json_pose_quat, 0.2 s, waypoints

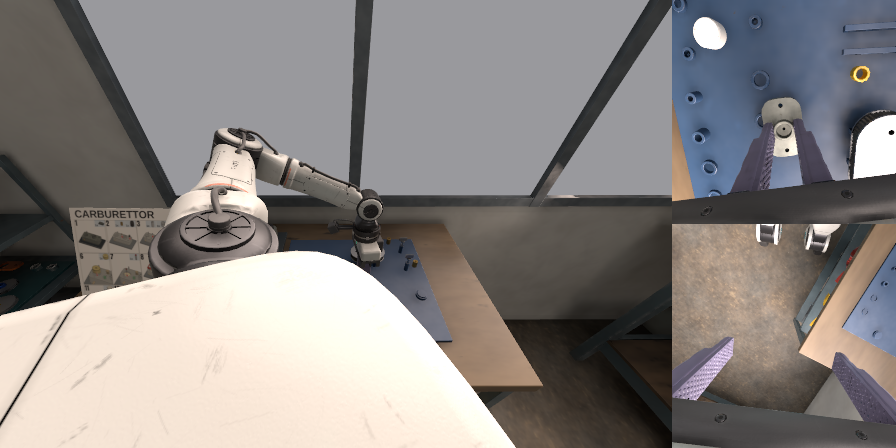R 441 5 423, 0 0 -100, 0 100 0, 128. L 319 452 35, -3 -10 -99, 23 97 -11, 25. Base. Head 70 38. Camera 100 81 587, 27 74 -61, 94 -34 0
{"right": {"position": [0.441, 0.005, 0.423], "rotation": [0.000, 0.000, 1.000, 0.000], "gripper": 0.128}, "left": {"position": [0.319, 0.452, 0.035], "rotation": [0.011, -0.116, -0.992, 0.054], "gripper": 0.025}, "base": [0.000, 0.000, 0.000], "head": [1.220, 0.662]}

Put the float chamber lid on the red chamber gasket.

{"left": {"position": [0.318, 0.453, 0.038], "gripper": 0.022}, "head": [1.219, 0.662]}
